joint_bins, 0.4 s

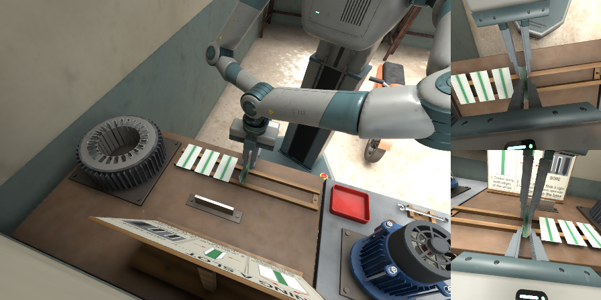R joints 21 28 -80 116 -35 -62 -107, 505 8 22, 83 35 -43, 39 -92 0, 22. L joints 83 17 -111 100 78 -69 110, 536 25 64, -1 0 -100, -39 92 1, 10. Torso joints 784. Base. Camera 919 258 670, -48 -42 -77, -68 73 2

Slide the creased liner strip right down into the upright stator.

128 128 128 128 128 128 128 24 128 128 128 127 129 127 127 0 128 128 128 128
